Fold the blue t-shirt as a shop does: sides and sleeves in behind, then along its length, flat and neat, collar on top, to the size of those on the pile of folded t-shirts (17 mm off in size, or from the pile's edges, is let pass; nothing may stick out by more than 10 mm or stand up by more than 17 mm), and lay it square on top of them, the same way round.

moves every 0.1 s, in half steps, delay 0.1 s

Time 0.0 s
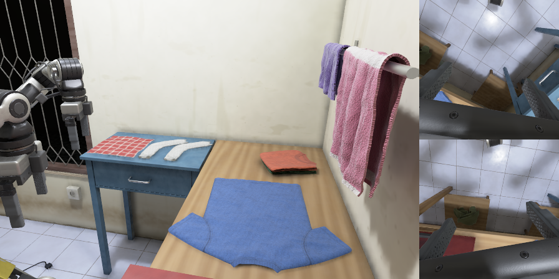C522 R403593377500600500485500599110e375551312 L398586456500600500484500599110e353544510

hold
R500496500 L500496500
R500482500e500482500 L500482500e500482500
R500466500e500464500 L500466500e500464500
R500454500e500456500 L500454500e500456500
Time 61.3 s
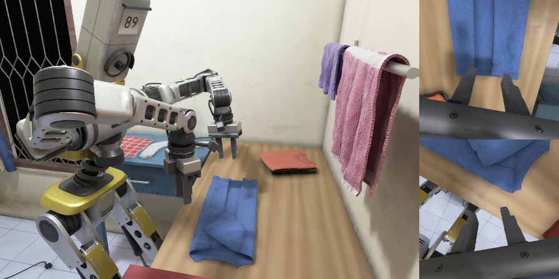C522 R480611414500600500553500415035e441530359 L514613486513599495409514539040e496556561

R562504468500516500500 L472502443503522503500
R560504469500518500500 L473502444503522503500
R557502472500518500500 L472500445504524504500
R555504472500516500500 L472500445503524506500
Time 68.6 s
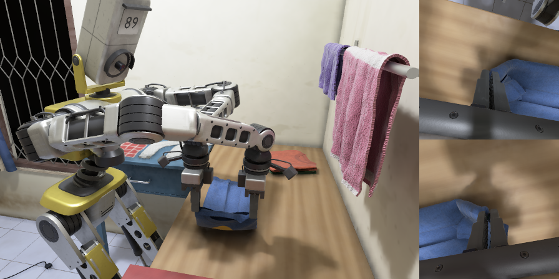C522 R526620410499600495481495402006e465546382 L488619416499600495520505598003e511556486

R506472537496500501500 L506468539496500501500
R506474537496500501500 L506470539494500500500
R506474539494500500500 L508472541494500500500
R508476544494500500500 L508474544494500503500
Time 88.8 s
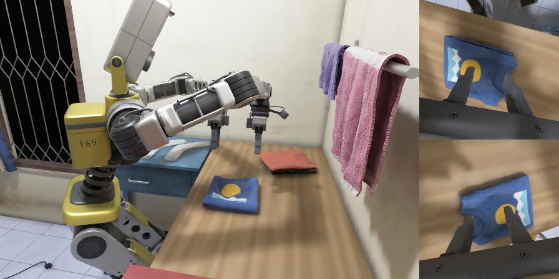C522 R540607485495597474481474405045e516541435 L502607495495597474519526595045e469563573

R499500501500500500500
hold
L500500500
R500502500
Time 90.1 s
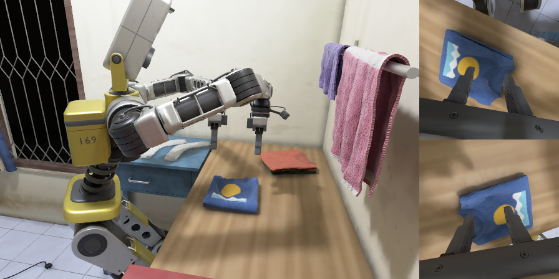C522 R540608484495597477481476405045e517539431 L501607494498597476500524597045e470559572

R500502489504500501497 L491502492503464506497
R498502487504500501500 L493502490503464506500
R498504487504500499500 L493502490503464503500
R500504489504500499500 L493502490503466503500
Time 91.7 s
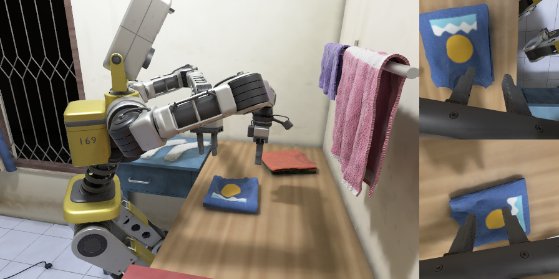C522 R539611473494599491481490402039e518539412 L496610485507599486411512544042e475551562

R497506486506500500500 L498504487501464504500
R498506487 L500506486500464503500
R498508487503500500500 L498506484499466499500
R498508487504500501500 L497506486499466499500
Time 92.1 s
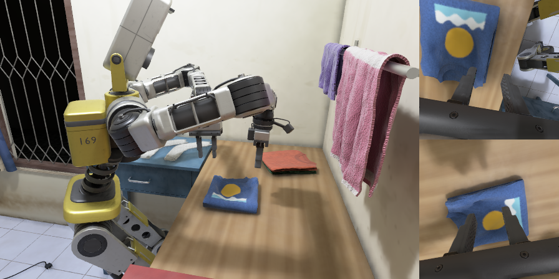C522 R539612470494600494481493402039e518540407 L496611482507599490402509518039e478550558

R497508486504500501500 L497508486499466499500
R497508486504500499500 L500508486499466499500
R496510487 L498508484497466497500
R496510487503500500500 L500510483497466497500
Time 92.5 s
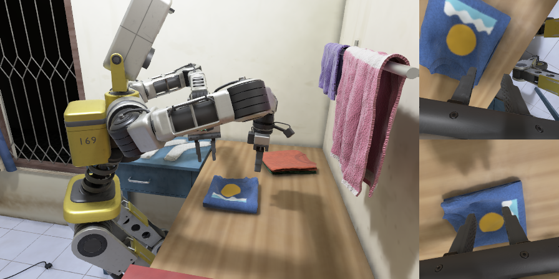C522 R538614467494600498481497402039e518541403 L495613479511599491401510492039e479549554

R497510486504500501500 L500512483499466499500e508492477
R497512486506500500500 L500512483499466499500
R497512486504500499497 L500512483499466499500
R497512486503500500500 L500514480499464499500
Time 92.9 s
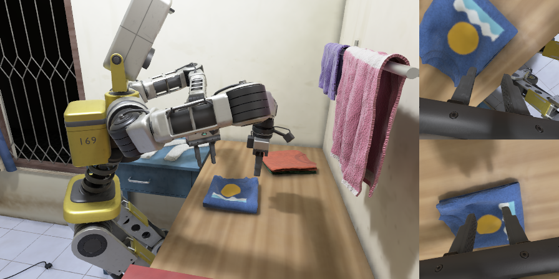C522 R537617464494600501481500402039e517542398 L495615475515599493407511466039e481548549

R497512486503500500500 L500514480499464499500
R497514486503500500500 L500514480499466499500
R496514487503500500500 L500516480497466497497
R496514487504500499500 L500516480497466497500
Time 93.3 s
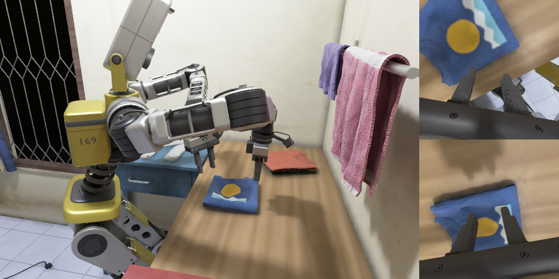C522 R536620461494600503481502402036e516544394 L495618471517599497419512442039e483548543

R495514485504500499500 L501516479499466499500
R495516485504502501500 L501516479499466499500
R496516487504500501500 L501518479499466499500
R497516486503500500500 L502518480499466499500
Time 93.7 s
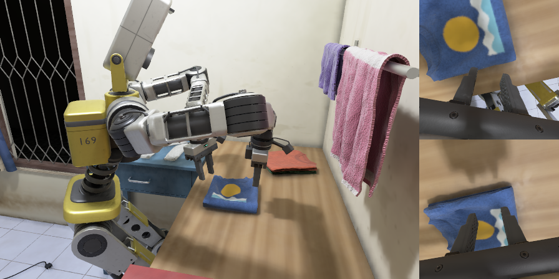C522 R535623458495600506481505402036e515546390 L495622466519598500437512423036e485550536

R495516485503500500500 L502518477499466499500
R494516486504500499500 L502518477497466497500
R495516485504500499500 L502518477497466497500
R495518485503500500500e494504486 L502518477499466499500
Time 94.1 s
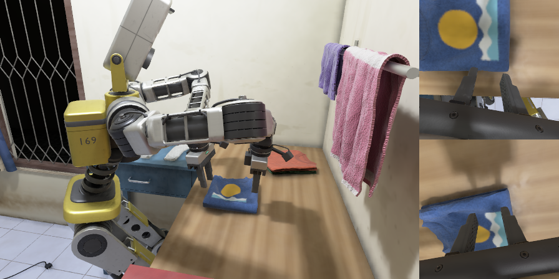C522 R534626454495599509481508402036e514548385 L496626461520598504460511409036e487552528

R496516487503500500500 L502518477499468499500
R497508492503500500500 L501512487499480499500
hold
L500500500
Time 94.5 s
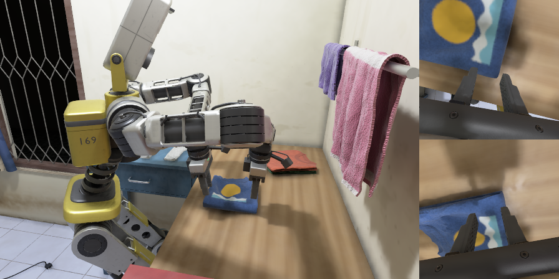C522 R534630452495599512481510402036e513549382 L496630457519598507481511402036e487555522

hold
R500502500
R500508500 L500506500
R500514497 L501514499
R500520497 L501520499
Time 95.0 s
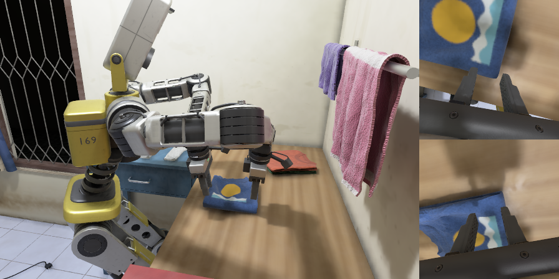C522 R533630452495599512481510402036e513549382 L496630457519598507481511402036e487555522

R501522496e503518497 L501522499
R501524496e503526494 L500526497
R500528494 L500528497
R499528496 L501528499
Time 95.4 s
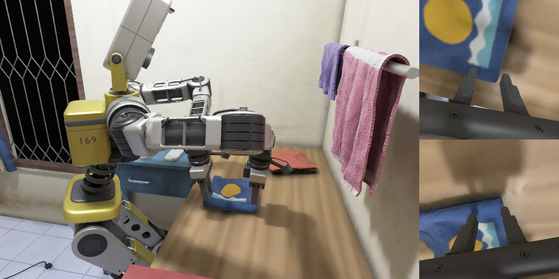C522 R534635451495599511481510402036e513553382 L496635457519598507481511402036e488557521

R500528497 L500526500
R501526496 L499524499
R500524497 L500524497
R500520497 L501520499
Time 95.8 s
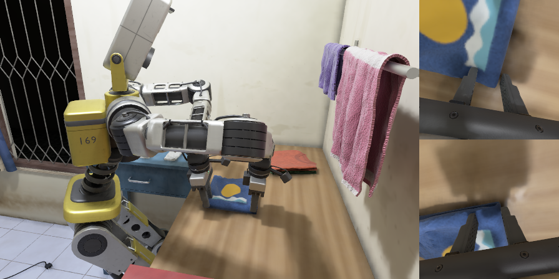C522 R534641450495599512481510402036e514556382 L496641456519598507481511402036e488561519

R500516497 L501516499
R500510497
R500506500500500500493 L500506500500500500494
L500506503
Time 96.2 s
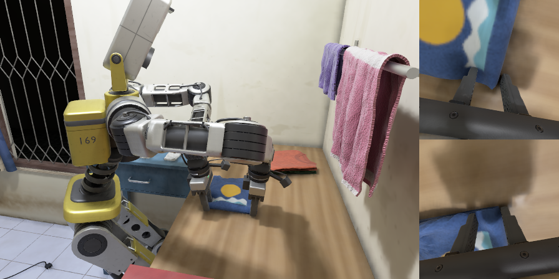C522 R534644449495599512481511402036e514558382 L496644456520598507481511402037e488562518

R500504503499500501490 L501504504499500501493
R500504503 L503504506
R501504504499500501491 L500506506499500501493
R500504506 L502506507
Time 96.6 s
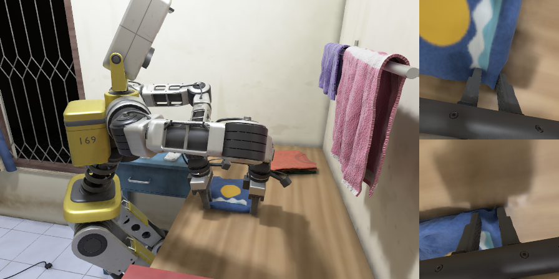C522 R534644450495599512481511402025e515558383 L497644457519598507481511402024e488562519

R501506504499500499494 L502506507500500500493
R502506507 L502506507
R500506506499500501494 L502506507499500501495
R501506504 L502506510
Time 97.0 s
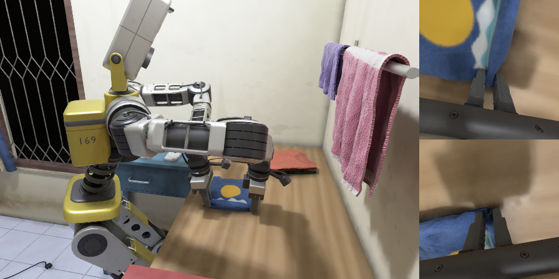C522 R534644451496599512481511402013e515558384 L497644458520598507481511402013e488562520

R501506504 L503508508
R501506504500500500495 L503508506501500501495
R501506501500500500495 L501508504501500501495
hold
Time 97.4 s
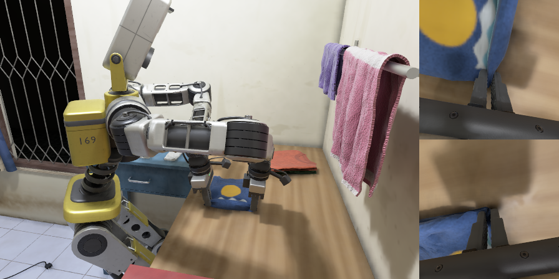C522 R534644452495599511481510402007e516558385 L497644459519598506481510402008e488562521

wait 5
R501494501 L501496504
R500482503 L501484504
R501474504 L501476504
R501470504 L499470504
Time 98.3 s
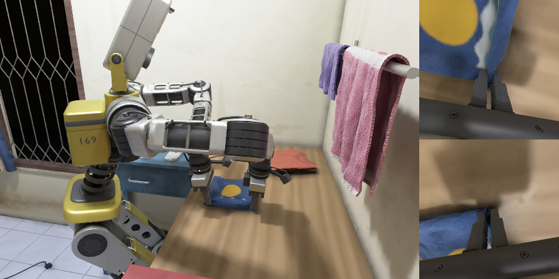C522 R534642453495599511481510402006e515557385 L497642459519598507481510402008e488561522

R501470504 L500468506
R501468504 L501468504
R501466504 L500468506
R500464506 L500466506
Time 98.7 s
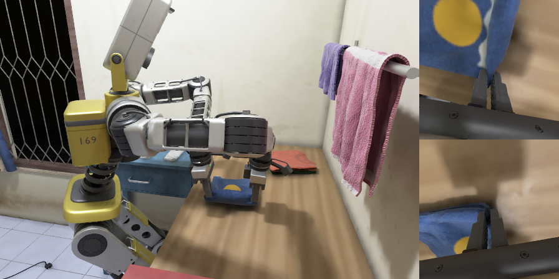C522 R534635453495599511481510402006e515554384 L497635460519598507481510402008e488557524

R502464510 L502464510501500499500
R503462514 L502462513
R505458518501500499500 L505458518
R505456521503500500500e500476511 L506456523503500500500e491468521
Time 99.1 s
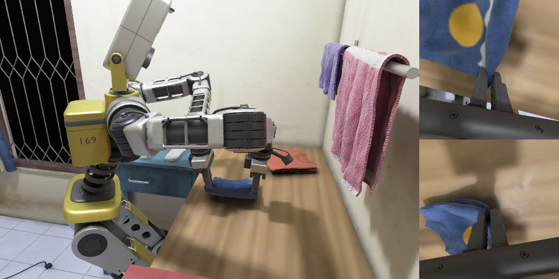C522 R535627456495599511481510402006e514551384 L498627462520598507481511402008e487553527

R505454527503500500500 L505456527
R505456530503500500500 L503456528503500500500
R506460528503500500500 L506458528503500500500
R506462528503500500500 L506462528506500500500
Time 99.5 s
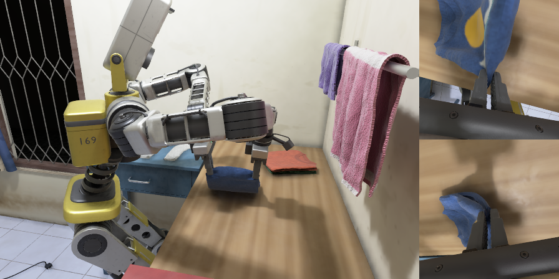C522 R536617461495599514481512403006e515547388 L499617468520598508481512403008e485546533

R506464528504500499500 L505464527
R505468527 L506466525503500500500
R506468525504500499500 L506470525504500499500
R508470527504500499500 L506470528506500500500
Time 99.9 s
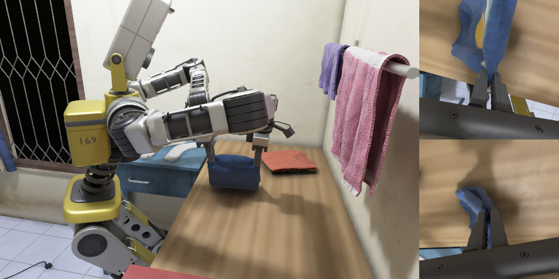C522 R537609467496599516481515403006e515544391 L500609474520597511481515403008e483542538

R508472527504500499500 L506472528506500500500
R508474527504500499500 L508474527504500499500
R508474530506500500500 L506476528506500500500
R506478528506500500500 L505478527506500500500
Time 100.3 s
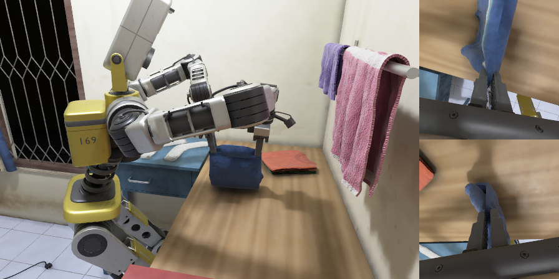C522 R539603473497598519481518404006e516542395 L502603480521597514481518404008e480538542

R505488515 L505486515
R501496504501500499500 L503496506
R500500500
hold
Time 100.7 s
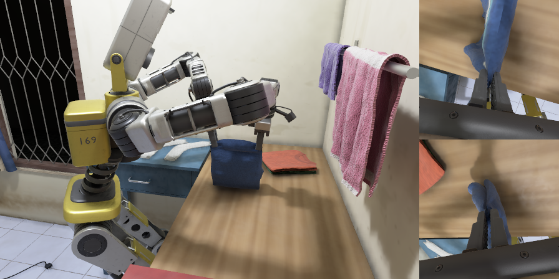C522 R539600477497598521481521404006e516541398 L503600483521596516481521404008e479537545

hold
hold
hold
hold
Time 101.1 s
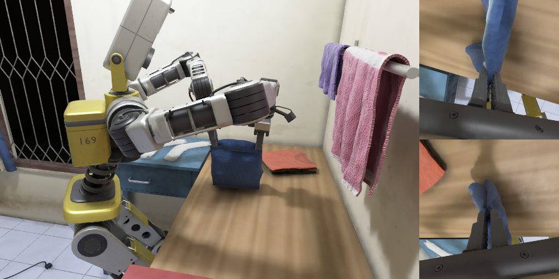C522 R539600477497598522481521404006e516541398 L503600483521596517481521404008e479537545

hold
hold
hold
hold
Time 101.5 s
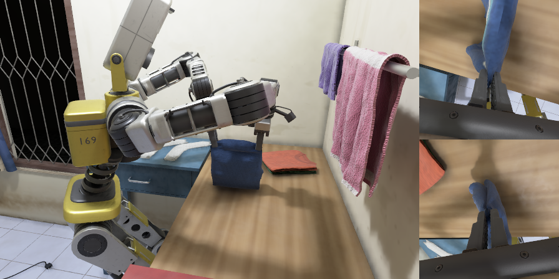C522 R539600477497598522481521404006e516541398 L503600483521596517481521404008e479537545

hold
hold
hold
hold
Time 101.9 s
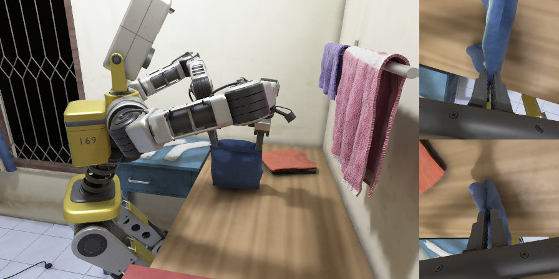C522 R539600477497598522481521404006e516541398 L503600483521596517481521404008e479537545

hold
hold
hold
R503480506501502499500 L503480508501502499500
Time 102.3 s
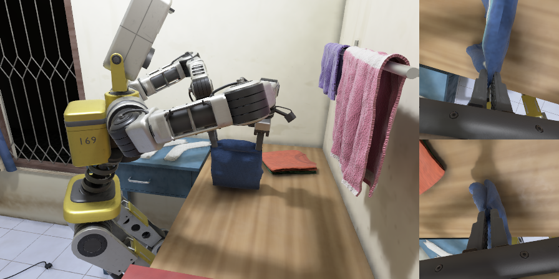C522 R539600477497598522481521404006e516541398 L503600483521596517481521404008e479537545

R506462514503504500500 L506462517504502499500
R507456518503504500500 L508456524504504499500
R510458515504506499500 L512458525503506500500
R513462515504508499500 L515462525506506500500
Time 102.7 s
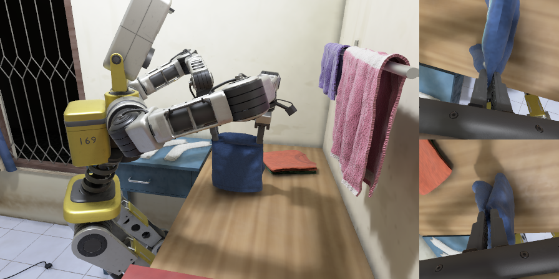C522 R541593479498597523479522405006e516539399 L504593487522596518479523405008e477534547

R513468515506508500500 L515466525506508500500
R514474517507508498500 L516474527507508498500
R514480517506508497500 L518482528506508497500
R516486518506510497500 L520488531507510498500
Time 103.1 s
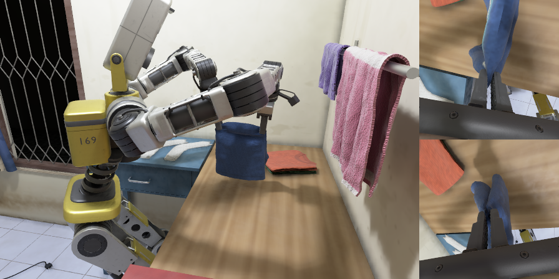C522 R543586483500596527473526407006e516536401 L507586492524595520474526407008e474531550

R517492519507512498500 L522492535507512498500
R522494518508514497500e499494507 L526494536508514497500
R524494518510516496500 L530494538510516496500
R527494518510518496500 L535494539510518496500
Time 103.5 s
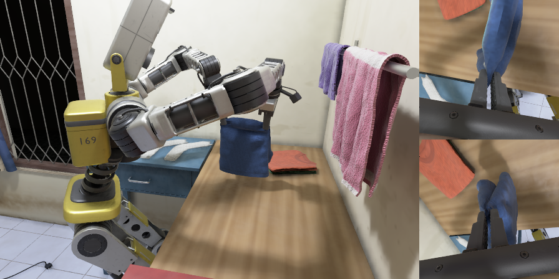C522 R547584487505595532466531411006e516535404 L512584500527594523466531411008e472532555

R527496518510520496500 L539496540510520496500
R529496519511520494500 L540496542510522496500
R530496518511522494500 L543496542511522494500
R531496519510522493500 L546496542510522493500
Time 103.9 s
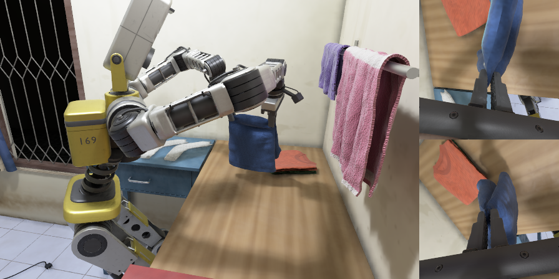C522 R553583491513592538455539420006e516535405 L520583509534591525454539420007e470533560

R531496519510522493500 L547496543510522493500
R530496518511524491500 L547496543511522491500
R530498518511524491500 L549498542511522491500
R531498519511522491500 L549498542510522490500e488506519
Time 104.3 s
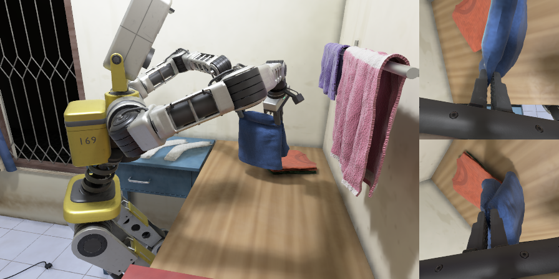C522 R560582495525588541444548432006e516534407 L531582518543587526444548432007e468535564

R531498519510520490500 L549498539510522490500
R529498519508520491500 L546498536510520490500
R527498518508520491500 L545500535508518491500
R526500519507518490500 L545500535507518490500
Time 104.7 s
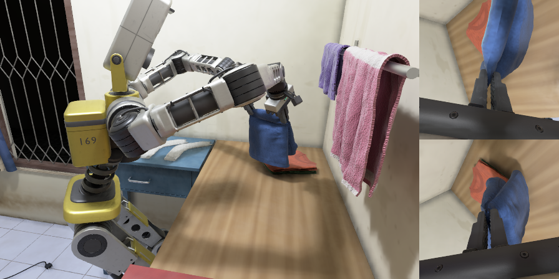C522 R567581499537583542438556445006e516534411 L542582527553581524438557446007e466538568

R526498519507516490500 L542500532507518490500
R524498518507516490500 L542500532507516490500
R524500518507516490500e496488527 L543500530507516490500
R526502519507516490500 L543500530507516490500
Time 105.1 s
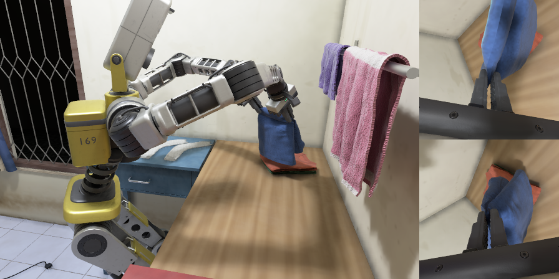C522 R573581504549577541436563457006e516533416 L551582534562576521436564457007e464541572

R526500519508516489500 L543500530505516489500
R524502518505516489500 L542502529505516489500
R523502519505516489500 L540502528505514489500
R524502521505516489500 L543502527505514489500
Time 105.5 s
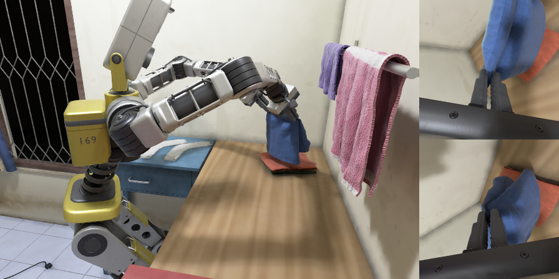C522 R578582508559571538437570468006e515531423 L561582541570570516436570468007e464545574

R524504518505514489500 L543504527505514489500
R524504518505514489500 L543502527505514489500
R526504519505514489500e506524531 L542502526504514487500
R526504519504514487500e509534528 L541504523504514487500
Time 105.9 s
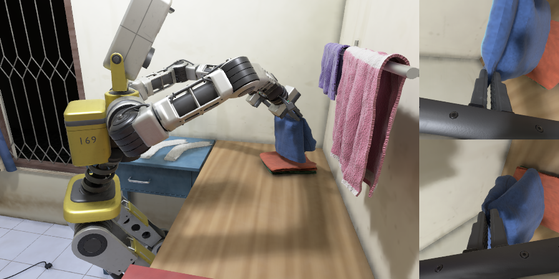C522 R584582512569564533440577478006e515532430 L570583547577563511440577478007e465549575

R526504516504514487500e509536528 L541504523504514487500
R524502518504514487500e506536531 L543504522504514487500
R524504521503514489500e502536535 L541506523503514489500
R526506519503512489500e502538535 L543506522503514489500
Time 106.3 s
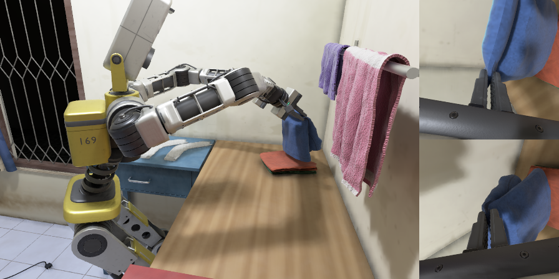C522 R589583516578556527445583486006e516540437 L580584552583556504445583486007e466553574

R523506517503512489500e501538534 L539504520503512489500
R513504510503508491500 L523504511501506493500
R504500504 L507500504501502496500
hold
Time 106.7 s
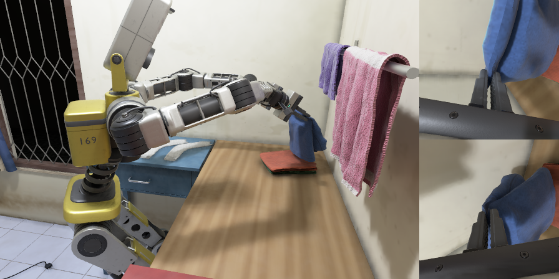C522 R594585520584550522450586492006e516547444 L588585557587550498450586491007e469558572

hold
hold
hold
hold
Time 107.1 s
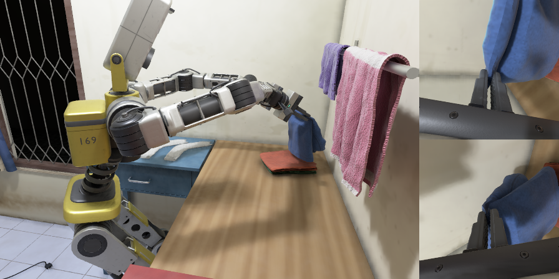C522 R594585520584550522451587492006e516547444 L588585557587549498451587492007e469558572

hold
hold
hold
hold
